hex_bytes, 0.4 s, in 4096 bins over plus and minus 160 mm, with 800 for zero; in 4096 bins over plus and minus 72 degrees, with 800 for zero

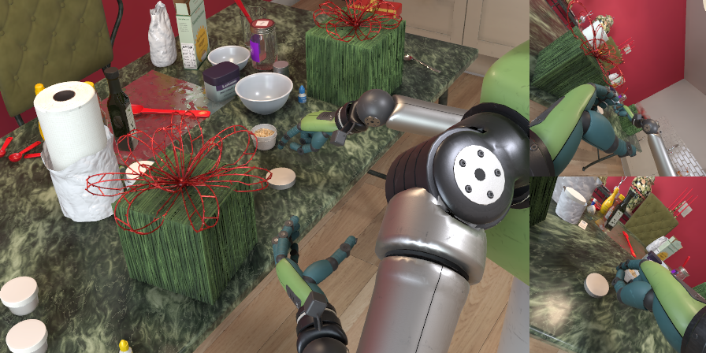R 39 857 1207, -21 96 16, -79 -26 55, 0, tips 33 78 95, 29 110 122, 6 40 64, -10 37 59, -22 37 55. L 43 725 806, 50 -17 85, 86 0 -51, 86, tips 15 4 125, 21 -97 125, 4 -97 125, -12 -98 122, -27 -94 107. Camera 932, -4 60 80, 100 6 0

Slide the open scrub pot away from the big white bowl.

571B0B8C37FD7DE878FFF8008008008008008008008008008008008008008008008008008008008008001A9800800800800800800800800800800800800800800800
